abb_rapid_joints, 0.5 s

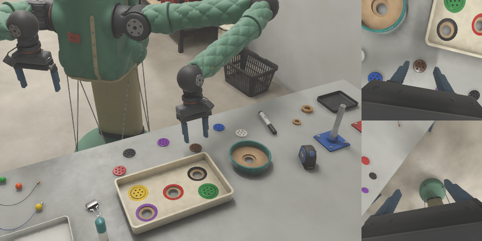R joints 104 23 -83 108 -74 97 -93, 637 73 228, 0 0 -100, 0 -100 0, 110. L joints 3 103 -7 122 84 -73 68, 600 593 60, 22 15 -96, 57 -82 1, 62. Torso joints 505. Camera 1531 730 852, -78 -16 -61, -20 98 -1
T_ROB_R: MoveAbsJ [104.3,23.3,-83.2,108.1,-73.8,97.4,-93.4], vmax, fine, tool0;
T_ROB_R: g_MoveTo 110.0;
T_ROB_L: MoveAbsJ [2.7,103.0,-7.3,121.8,83.9,-72.6,68.3], vmax, fine, tool0;
T_ROB_L: g_MoveTo 62.1;
Set_torso [505.2];

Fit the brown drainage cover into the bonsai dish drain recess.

T_ROB_L: MoveAbsJ [1.9,102.9,-8.4,122.2,82.8,-71.5,69.1], vmax, fine, tool0;
